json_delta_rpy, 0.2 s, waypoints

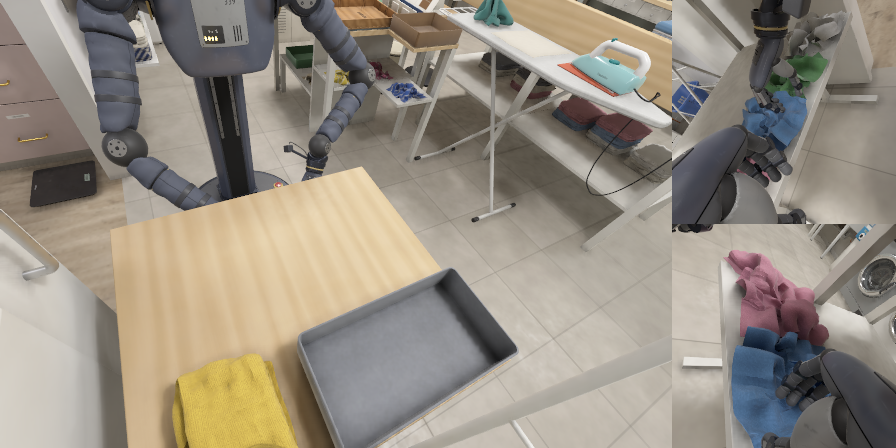R 490 -19 499, 1 2 -100, 58 81 2, 36, tips 15 21 124, 21 72 125, 4 72 126, -12 73 122, -27 75 109. L 352 143 574, 0 0 -100, -77 64 0, 36, tips 15 -21 124, 21 -72 125, 4 -73 125, -12 -73 122, -28 -75 109. Base. Camera 1010 -160 1389, -52 36 -77, 44 89 12

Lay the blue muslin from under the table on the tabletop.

{"right": {"position": {"x": 0.4, "y": 1.6, "z": -1.0}, "rotation": {"roll": 0.1, "pitch": 0.0, "yaw": 0.7}, "grip": 0.37, "thumb": {"thumb_x": 0.1, "thumb_y": 0.5, "thumb_z": 0.2}, "index": {"index_x": 0.0, "index_y": -0.3, "index_z": 0.5}, "middle": {"middle_x": 0.0, "middle_y": 0.8, "middle_z": -0.5}, "ring": {"ring_x": 0.0, "ring_y": -0.1, "ring_z": 0.0}, "little": {"little_x": 0.1, "little_y": 0.6, "little_z": -0.1}}, "left": {"position": {"x": 0.0, "y": 0.1, "z": 0.2}, "thumb": {"thumb_x": 0.2, "thumb_y": 0.1, "thumb_z": 0.0}, "index": {"index_x": 0.0, "index_y": -0.2, "index_z": 0.0}, "middle": {"middle_x": 0.0, "middle_y": 0.5, "middle_z": 0.1}, "ring": {"ring_x": 0.0, "ring_y": 0.1, "ring_z": 0.0}, "little": {"little_x": 0.2, "little_y": -0.6, "little_z": 0.0}}, "base": {"forward": 0.1, "left": 0.0, "turn_left": 0.0}}
